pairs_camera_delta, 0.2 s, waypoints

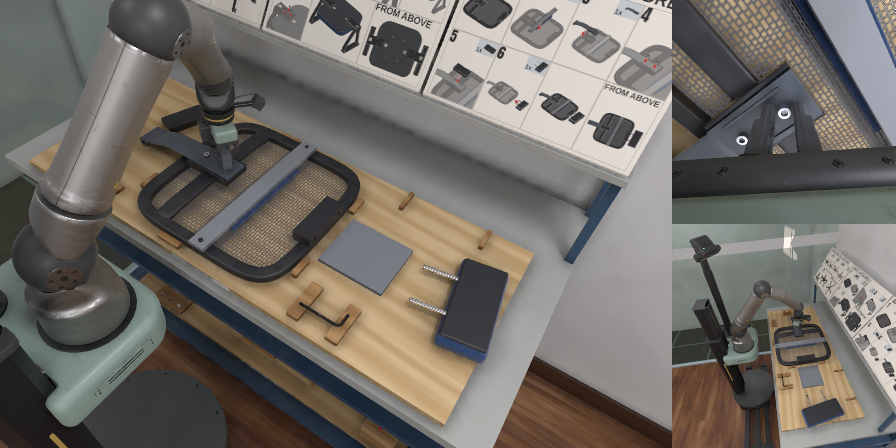R -254 -146 1190, -5 67 74, 40 69 -60, 18. Base. Camera 1628, 5 -67 -74

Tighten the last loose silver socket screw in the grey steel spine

position x=+0 y=+0 z=+0 rotation rx=+1.4 ry=-18.7 rz=-20.8 | base forward=+0 left=+0 turn_left=+0.0
